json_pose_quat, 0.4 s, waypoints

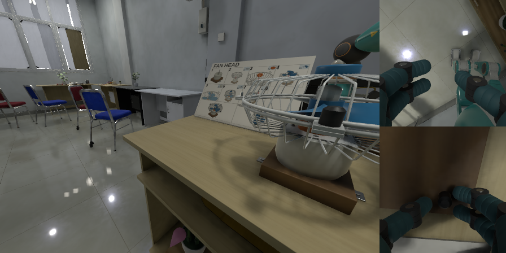R 552 -505 32, 0 0 -100, -75 66 0, 22, tips 0 -20 146, 12 19 147, -12 19 146. L 351 254 294, 0 0 -100, 1 -100 0, 25, tips 0 22 145, 12 -21 146, -12 -21 146. Base. Camera 188 -11 197, 93 -11 -34, -12 -99 0
{"right": {"position": [0.552, -0.505, 0.032], "rotation": [0.001, 0.413, -0.911, -0.002], "gripper": 0.022, "thumb": [0.000, -0.020, 0.146], "index": [0.012, 0.019, 0.147], "middle": [-0.012, 0.019, 0.146]}, "left": {"position": [0.351, 0.254, 0.294], "rotation": [0.001, -1.000, -0.003, 0.002], "gripper": 0.025, "thumb": [0.000, 0.022, 0.145], "index": [0.012, -0.021, 0.146], "middle": [-0.012, -0.021, 0.146]}, "base": [0.000, 0.000, 0.000]}

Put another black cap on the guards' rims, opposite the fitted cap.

{"right": {"position": [0.552, -0.505, 0.027], "rotation": [0.002, 0.413, -0.911, 0.000], "gripper": 0.016, "thumb": [0.000, -0.015, 0.146], "index": [0.012, 0.014, 0.147], "middle": [-0.012, 0.015, 0.146]}, "left": {"gripper": 0.026, "thumb": [0.000, 0.021, 0.146]}}
